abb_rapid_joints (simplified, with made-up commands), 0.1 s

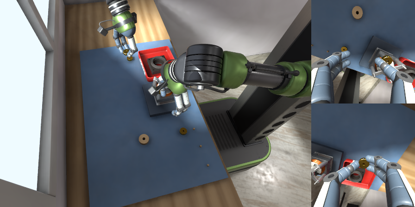R joints -1 24 74 39 -111 76, 580 -149 138, 0 0 -100, 43 -90 -1, 12, tips 0 -16 144, 12 14 145, -12 13 144. L joints -10 1 103 35 -82 121, 482 86 125, 0 -1 -100, 33 -94 1, 57, tips 0 37 145, 12 -38 146, -12 -37 146. Torso joints 700. Base. Camera 630 395 637, -17 -51 -84, -97 24 4
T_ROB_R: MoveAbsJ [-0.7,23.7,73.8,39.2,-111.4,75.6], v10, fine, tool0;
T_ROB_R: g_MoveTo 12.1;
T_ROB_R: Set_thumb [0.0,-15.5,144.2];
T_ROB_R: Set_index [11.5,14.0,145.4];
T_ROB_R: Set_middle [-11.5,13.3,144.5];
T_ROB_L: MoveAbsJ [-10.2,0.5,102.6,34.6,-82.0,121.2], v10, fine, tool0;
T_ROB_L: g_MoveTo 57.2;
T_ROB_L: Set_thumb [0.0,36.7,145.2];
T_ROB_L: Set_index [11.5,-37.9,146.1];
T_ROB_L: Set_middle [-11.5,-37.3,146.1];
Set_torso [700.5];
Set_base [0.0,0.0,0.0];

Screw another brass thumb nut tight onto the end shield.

T_ROB_R: MoveAbsJ [-0.7,23.6,74.1,39.3,-111.5,75.7], v20, fine, tool0;
T_ROB_R: g_MoveTo 0.0;
T_ROB_R: Set_thumb [0.0,7.6,133.2];
T_ROB_R: Set_index [11.5,-7.5,134.8];
T_ROB_R: Set_middle [-11.5,-8.2,134.0];
T_ROB_L: MoveAbsJ [-12.0,5.4,97.1,33.9,-80.4,122.3], v300, fine, tool0;
T_ROB_L: g_MoveTo 59.7;
T_ROB_L: Set_thumb [0.0,38.5,145.3];
T_ROB_L: Set_index [11.5,-37.6,146.0];
T_ROB_L: Set_middle [-11.5,-37.6,146.2];
Set_base [0.0,-0.1,0.0];
